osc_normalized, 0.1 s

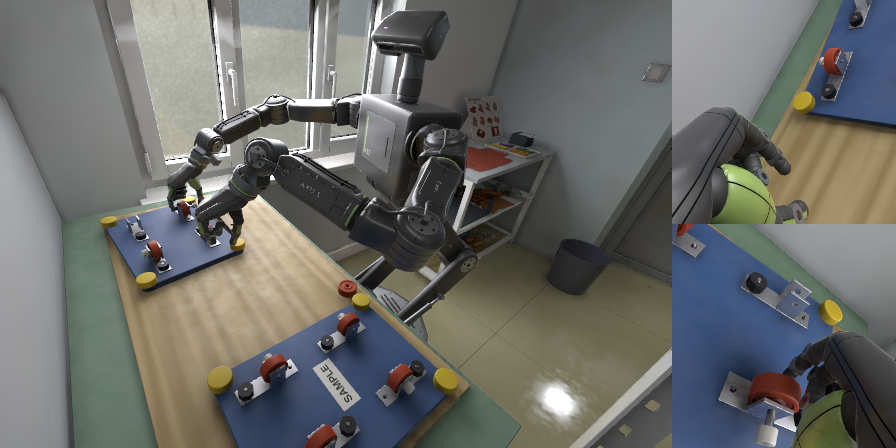R 652 -223 61, 0 0 -100, 97 24 0, 46, tips 15 5 124, 15 88 126, 7 44 74, -10 40 66, -22 39 59. L 565 182 177, 0 0 -100, -94 34 0, 14, tips 15 -27 125, 15 -68 125, 6 -43 74, -9 -40 66, -21 -39 59. Base. Camera 577 765 565, -37 -77 -52, -92 39 8

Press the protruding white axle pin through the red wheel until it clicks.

[0.000, 0.000, 0.000, 0.000, 0.000, 0.000, 0.20, 0.000, 0.031, 0.000, 0.000, -0.026, 0.000, 0.000, 0.000, 0.000, 0.000, 0.000, 0.000, 0.000, 0.000, 0.000, 0.000, 0.000, 0.000, 0.000, 0.000, 0.000, 0.71, 0.000, 0.000, 0.000, 0.000, 0.000, 0.000, 0.000, 0.000, 0.000, 0.000, 0.000, 0.000, 0.000, 0.000, 0.000, 0.000, 0.000, 0.000]
